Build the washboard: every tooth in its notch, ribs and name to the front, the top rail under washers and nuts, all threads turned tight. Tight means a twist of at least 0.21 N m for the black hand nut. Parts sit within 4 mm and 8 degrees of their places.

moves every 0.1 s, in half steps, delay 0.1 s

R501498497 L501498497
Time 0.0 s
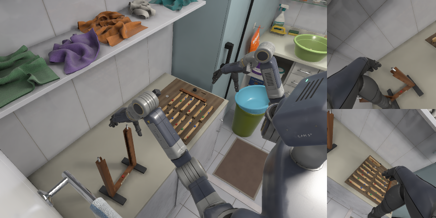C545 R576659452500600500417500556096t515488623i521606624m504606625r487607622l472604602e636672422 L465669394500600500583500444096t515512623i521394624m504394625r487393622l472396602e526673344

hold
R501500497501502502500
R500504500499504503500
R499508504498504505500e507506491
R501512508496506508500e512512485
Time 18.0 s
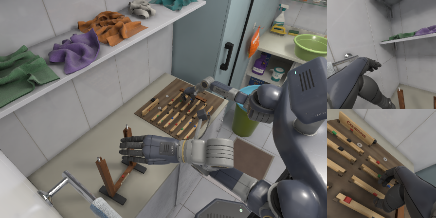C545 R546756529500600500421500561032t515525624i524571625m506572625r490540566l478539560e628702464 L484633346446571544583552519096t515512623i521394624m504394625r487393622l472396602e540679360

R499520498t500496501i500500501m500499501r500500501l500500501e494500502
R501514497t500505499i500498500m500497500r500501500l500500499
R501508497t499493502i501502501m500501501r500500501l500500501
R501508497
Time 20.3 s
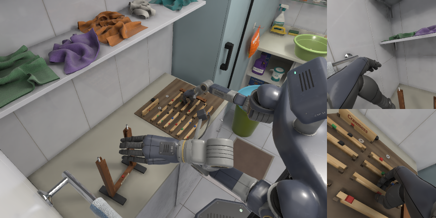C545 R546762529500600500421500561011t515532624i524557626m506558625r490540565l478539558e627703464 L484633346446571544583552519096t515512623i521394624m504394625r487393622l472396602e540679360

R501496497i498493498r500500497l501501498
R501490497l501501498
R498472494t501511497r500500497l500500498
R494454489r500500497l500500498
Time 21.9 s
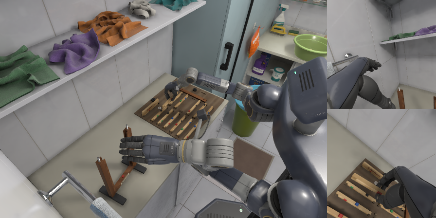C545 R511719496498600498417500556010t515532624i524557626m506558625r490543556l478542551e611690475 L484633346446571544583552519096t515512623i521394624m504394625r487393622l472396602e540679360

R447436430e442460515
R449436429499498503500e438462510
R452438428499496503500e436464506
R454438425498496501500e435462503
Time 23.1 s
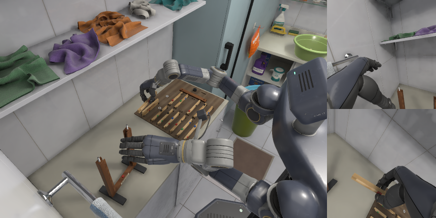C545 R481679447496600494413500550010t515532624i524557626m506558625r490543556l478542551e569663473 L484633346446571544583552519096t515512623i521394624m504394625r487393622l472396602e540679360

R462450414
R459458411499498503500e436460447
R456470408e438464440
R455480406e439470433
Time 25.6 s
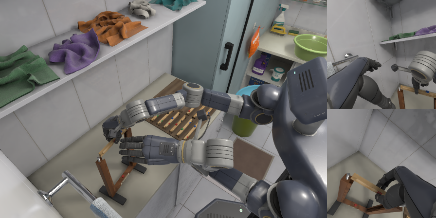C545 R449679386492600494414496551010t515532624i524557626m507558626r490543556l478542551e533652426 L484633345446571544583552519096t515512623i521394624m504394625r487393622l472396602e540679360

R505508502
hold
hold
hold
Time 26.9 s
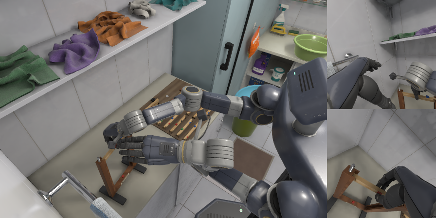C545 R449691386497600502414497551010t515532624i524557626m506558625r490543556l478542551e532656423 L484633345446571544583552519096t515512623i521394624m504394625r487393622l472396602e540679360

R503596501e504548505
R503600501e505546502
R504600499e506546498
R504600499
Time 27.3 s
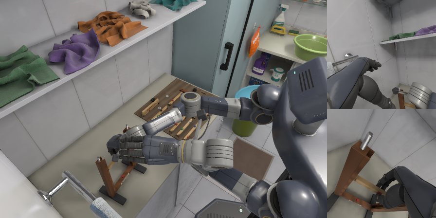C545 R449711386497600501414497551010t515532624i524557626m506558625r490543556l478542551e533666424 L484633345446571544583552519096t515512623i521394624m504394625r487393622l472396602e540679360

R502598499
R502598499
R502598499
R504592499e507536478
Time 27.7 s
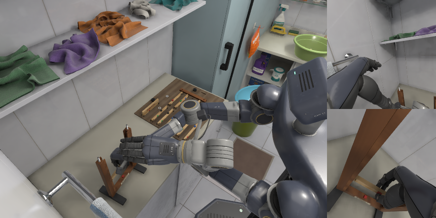C545 R449731386497600501414497551010t515532624i524557626m506558625r490543556l478542551e535677422 L484633345446571544583552519096t515512623i521394624m504394625r487393622l472396602e540679360

R504580499e506528476
R502556499
R502534499
R503516501
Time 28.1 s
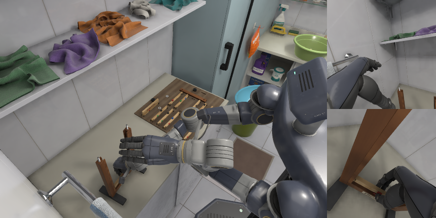C545 R449752386497600501414497551010t515532624i524557626m506558625r490543556l478542551e536684418 L484633345446571544583552519096t515512623i521394624m504394625r487393622l472396602e540679360

hold
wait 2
Rt502511497m500496499
Rt501508498i499495498m500497499
R504498499t500503499i500498499m500499499
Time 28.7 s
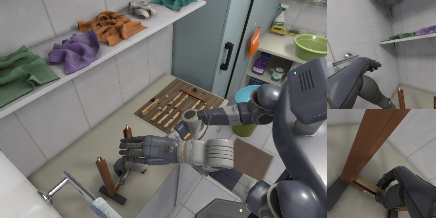C545 R449754386497600501414497551010t515532624i524557626m506558625r490543556l478542551e536685417 L484633345446571544583552519096t515512623i521394624m504394625r487393622l472396602e540679360

Rt500499500i500501500m500501500
R502496499t500498500i500502500m500502500
R502492499t500497500i500503500m500503500
R504472499t500496500i500504500m500504500
R506454500t500489500i500514500m500512500r500498504l500499502
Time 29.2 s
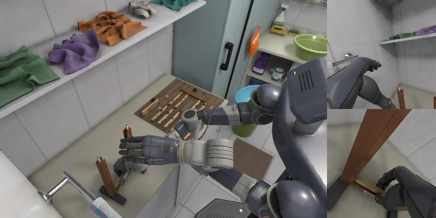C545 R449753386497600501414497551016t514529624i524560626m506561625r490543556l478542551e536685417 L484633345446571544583552519096t515512623i521394624m504394625r487393622l472396602e540679360

R521458494t501491500m500511500l501498506
R541474485m500509500r500498507l500499504
R564486477r500500504e508502533
R582492479r500500504l500500502e512506538
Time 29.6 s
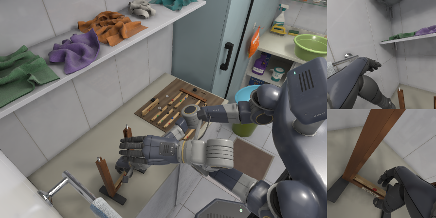C545 R455745383497600501414497551037t515520624i524573626m506573625r490541562l478540556e537683423 L484633345446571544583552519096t515512623i521394624m504394625r487393622l472396602e540679360

R582498504500502500500r500500502e520512550
R573502535r500500502e526514561
R563506567499502498500r500500502l500500502e538514575
R556508588499504498500e549514582
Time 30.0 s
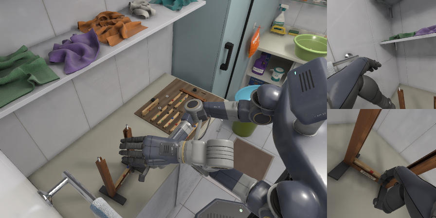C545 R471745387496600501414496551039t515520624i524573626m506574625r490541565l478540558e541685434 L484633345446571544583552519096t515512623i521394624m504394625r487393622l472396602e540679360

R553506593499504498500r500499501l501500501e556512582
R555506593e562510577
R556506590501502497500l501499501e567506573
R558506589499504498500e572500568
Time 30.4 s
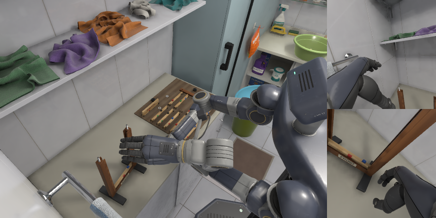C545 R483747408497600501416497553039t515520624i524573626m506574625r490540566l479540559e554688453 L484633346446571544583552519096t515512623i521394624m504394625r487393622l472396602e540679360

R561506586499504498500e578500563
R565504585499504498500e583496557
R568504582e589494552
R570502581501504497500e591490545
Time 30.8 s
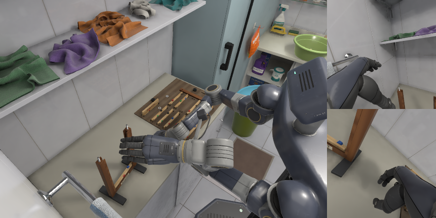C545 R497748427498600500417498556039t515520624i524573626m506574625r490540566l479539560e572688468 L484633346446571544583552519096t515512623i521394624m504394625r487393622l472396602e540679360

R570502581e595486540
R569502579500504500500e598478535
R569504579500504500500
R570502581499504498500
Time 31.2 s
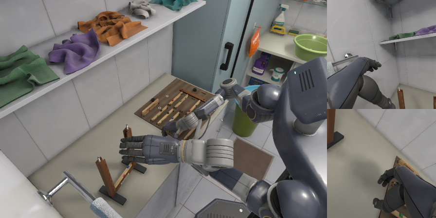C545 R512749445498600500419498558039t515520624i524573626m506574625r490540566l479539560e594685477 L484633346446571544583552519096t515512623i521394624m504394625r487393622l472396602e540679360

R570502581e597470509
R569502579499502498500e591460505
R569504577501504497500e585462499
R564504570e574464494
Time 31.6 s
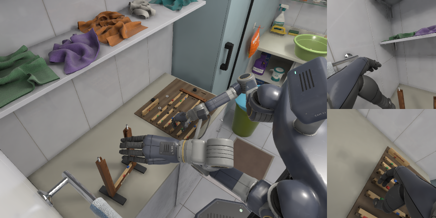C545 R528750463500600500420500560039t515520624i524573626m506574625r490540566l479539560e616678479 L484633346446571544583552519096t515512623i521394624m504394625r487393622l472396602e540679360

R550510554500502500500e552476492
R532516535e531490493
R514512516
hold
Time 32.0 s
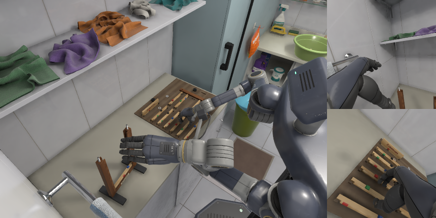C545 R537753474500600500421500561039t515520624i524573626m506574625r490540566l479539560e629672478 L484633346446571544583552519096t515512623i521394624m504394625r487393622l472396602e540679360

R501500497
hold
R504500499t500504500i500494499m500496500
R501512497i500493499m500495500
R499526498t500504500m500495500
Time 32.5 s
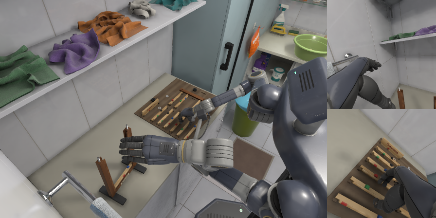C545 R537753474500600500421500561037t515520624i524572626m506573625r490540566l479539560e629673478 L484633346446571544583552519096t515512623i521394624m504394625r487393622l472396602e540679360

R499530498t500504500i500495500m500495500
R501528497i500496500m500495500
R501520497t500503500i500496500m500495500
R501514497t500504500i500496500m500495500
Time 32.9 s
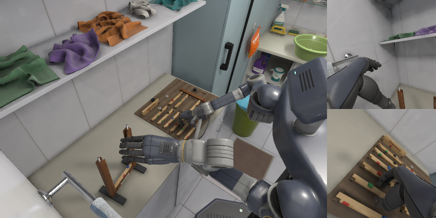C545 R537760474500600500421500561025t515525624i524564625m506566625r490540566l479539560e629678476 L484633346446571544583552519096t515512623i521394624m504394625r487393622l472396602e540679360

Ri500496500m500495500
Rt499504500i500496500m500495500
Rt499504500i500495500m500495500
Rt500504500i500495500m500495500
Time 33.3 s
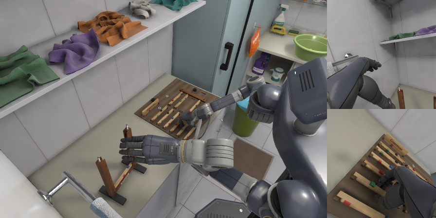C545 R537762474500600500421500561015t515529624i524560625m506560625r490540566l479539560e629679476 L484633346446571544583552519096t515512623i521394624m504394625r487393622l472396602e540679360

Rt500504500i499500500m500500499
Rt500503499i499498499m500498499l500500499
Rt501507498i499496498m500496498r500501498l500500498
Rt501511497i499493498m500493498r500500497l501500497
Ri499494498r500500497
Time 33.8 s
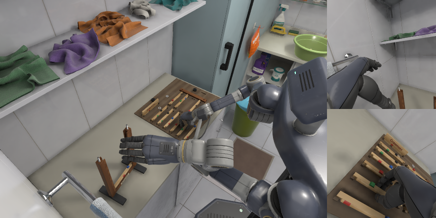C545 R537762474500600500421500561011t515532624i524558625m506558626r490540566l479539559e629679476 L484633346446571544583552519096t515512623i521394624m504394625r487393622l472396602e540679360

Rt501511497i499494498r500500497l501501497
Ri499494498m499494497r500500497
Rr500500497l500500498
Rr500500497l500500498
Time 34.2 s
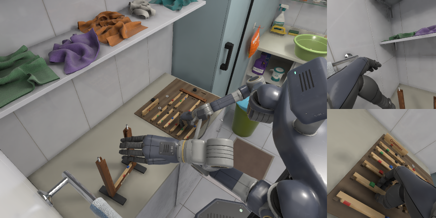C545 R537762474500600500421500561010t515532624i524557625m507557626r490540562l479540556e629679476 L484633346446571544583552519096t515512623i521394624m504394625r487393622l472396602e540679360

R501492497
R499472496r500501497l500501498
R492452495e486464514
R469434492
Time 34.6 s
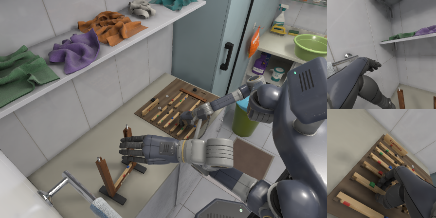C545 R536759474500600500421500561010t515532624i524557625m506557625r490540559l479540553e629678476 L484633346446571544583552519096t515512623i521394624m504394625r487393622l472396602e540679360

R446422488498498501500r499501499l500501499
R432422482498496501500
R425426481498496501500e426458519
R422426479499496503500r500501499l500501499e422456514
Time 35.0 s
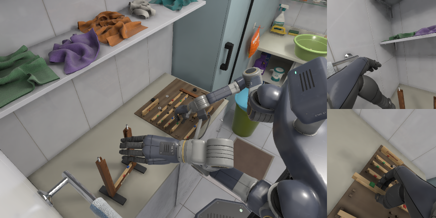C545 R526744472500600499420500560010t515532624i524557625m506557625r490541557l478541552e619669481 L484633346446571544583552519096t515512623i521394624m504394625r487393622l472396602e540679360

R422426479499494503500
R423424477
R427422476499496503500
R431422470499496503500e436464494
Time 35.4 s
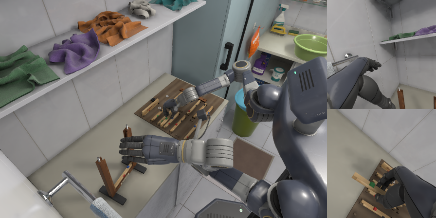C545 R510730468499600498418500557010t515532624i524557625m506557625r490542556l478542551e603660483 L484633346446571544583552519096t515512623i521394624m504394625r487393622l472396602e540679360

R434422466498496501500e437460491
R439418461498496501500e438462487
R444416457499496503500e441466483
R449416453499496503500e444462480
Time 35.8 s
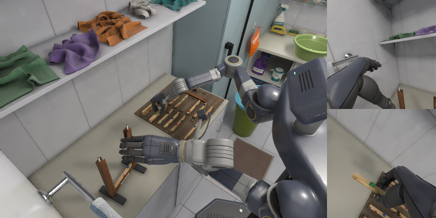C545 R493710460498600496416501554010t515532624i524557625m506557625r490542556l478542551e589651481 L484633346446571544583552519096t515512623i521394624m504394625r487393622l472396602e540679360

R454416449497496503500e445470478
R459416445497496503500e445490478
R465420445498496501500e446490475
R473432450500496500500e451502477
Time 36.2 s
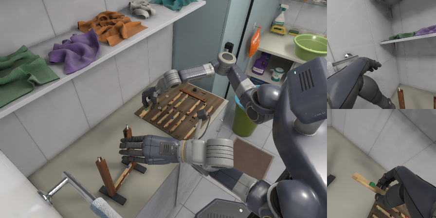C545 R482692449496600494414500552010t515532624i524557625m506557625r490542556l478542551e577645476 L484633346446571544583552519096t515512623i521394624m504394625r487393622l472396602e540679360

R480444458501496502500e458504479
R487456464498498501500e470492481
R490460466498498501500
R481456449
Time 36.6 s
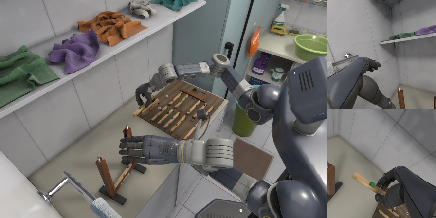C545 R477681441496600494413500549010t515532624i524557625m506557625r490542556l478542551e568644472 L484633346446571544583552519096t515512623i521394624m504394625r487393622l472396602e540679360

R470450430499496503500
R460454414e439470444
R456466408e435472434
R454482402e432482425
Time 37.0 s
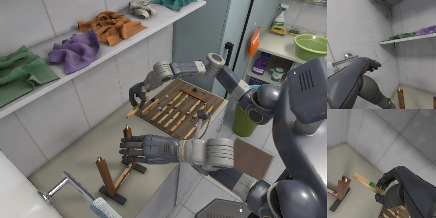C545 R472671429496600492412500548010t515532624i524557625m506557625r490542556l478542551e558639463 L484633346446571544583552519096t515512623i521394624m504394625r487393622l472396602e540679360

R452494403e434490418
R450496403
R452498405
R453502406
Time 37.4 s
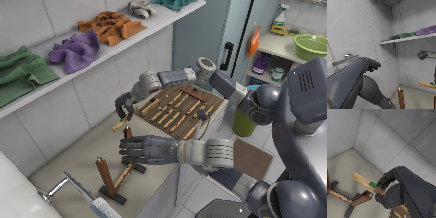C545 R459667405496600492412500548010t515532624i524557625m506557625r490542556l478542551e544636445 L484633346446571544583552519096t515512623i521394624m504394625r487393622l472396602e540679360

R456508414
R471520438e473508433
R485528465
R495520487
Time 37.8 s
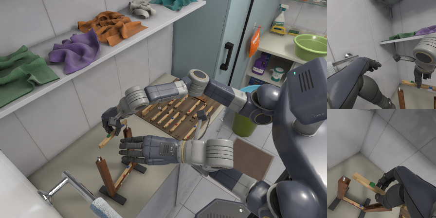C545 R450670387496600493412500547010t515532624i524557625m506557625r490542556l478542551e536637427 L484633345446571544583552519096t515512623i521394624m504394625r487393622l472396602e540679360

hold
hold
hold
hold
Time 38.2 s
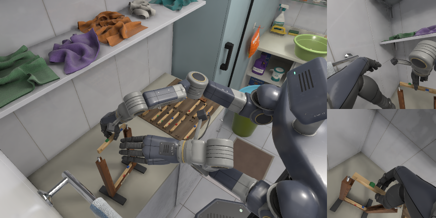C545 R449673386496600492412500548010t515532624i524557625m506557625r490542556l478542551e535639426 L484633346446571544583552519096t515512623i521394624m504394625r487393622l472396602e540679360

hold
R503510501499500498500
R503524501
R503530501
R502528499
